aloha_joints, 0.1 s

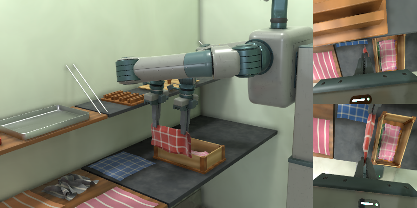R joints 83 -7 -100 106 -104 85 -65, 409 165 227, 8 0 -100, -1 -100 0, 9. L joints 86 37 -101 109 78 -77 74, 582 164 226, 8 0 -100, 0 -100 0, 2. Torso joints 815. Base. Camera -551 1476 816, 63 -73 -27, -77 -64 -4
[1.503, 0.637, -1.769, 1.905, 1.354, -1.342, 1.300, 0.02, 1.447, -0.120, -1.748, 1.845, -1.816, 1.481, -1.140, 0.07, 0.815, 0.000, 0.000, 0.000]

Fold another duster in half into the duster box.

[1.507, 0.553, -1.768, 1.880, 1.356, -1.345, 1.359, 0.04, 1.458, -0.036, -1.757, 1.948, -1.828, 1.484, -1.122, 0.03, 0.815, 0.000, 0.000, 0.000]
